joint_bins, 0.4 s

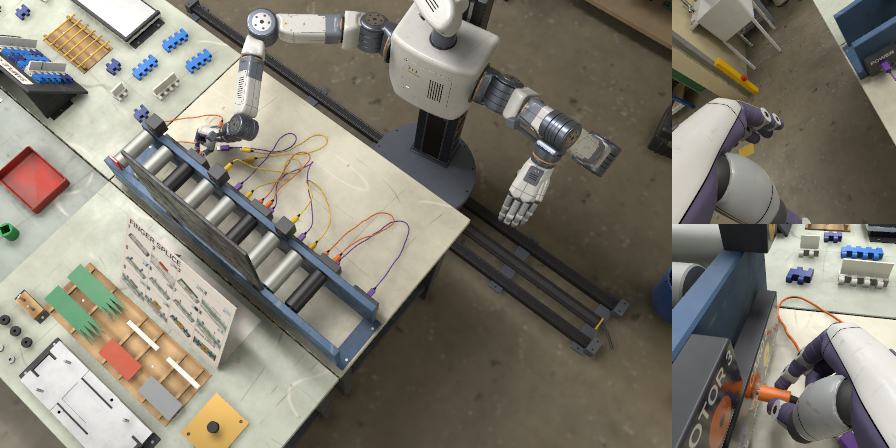R joints 103 61 -117 88 -133 84 -26, 623 -540 57, 56 -17 -81, -29 -96 0, 0, tips 14 38 123, 16 60 125, 7 45 63, -10 43 56, -22 42 51. L joints 129 66 -72 91 91 -110 26, 448 400 418, 0 0 -100, -100 0 0, 96, tips 15 12 123, 21 -106 124, 4 -106 125, -13 -107 122, -28 -104 102. Torso joints 573. Base. Camera 1215 407 1880, -31 -22 -93, -52 85 -3

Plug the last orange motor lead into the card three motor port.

127 125 128 124 129 129 129 0 128 128 128 128 128 128 128 128 128 128 128 128 128 128 128 128 128 128 128 128 128 128 255 128 128 128 128 128 128 128 128 128 128 128 128 128 128 128 128 128 128 128
